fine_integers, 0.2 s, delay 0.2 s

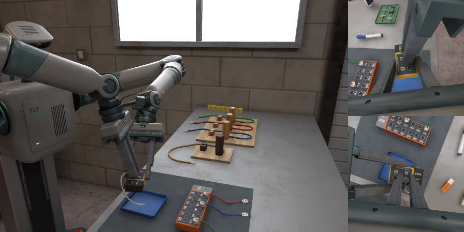R 592 -77 149, 24 10 -96, 38 -92 0, 16. L 593 -60 125, 28 -67 -68, -93 -38 0, 49. Camera 1036 -621 550, -46 83 -32, 87 49 -2
59191,-7659,14913,-30059,-6014,-4030,1586,59278,-6044,12489,21061,-14128,9136,4909

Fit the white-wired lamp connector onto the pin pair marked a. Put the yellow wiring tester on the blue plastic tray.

59117,-7638,13731,-30028,-5994,-3940,9,59228,-6046,12938,20921,-14047,9250,3917
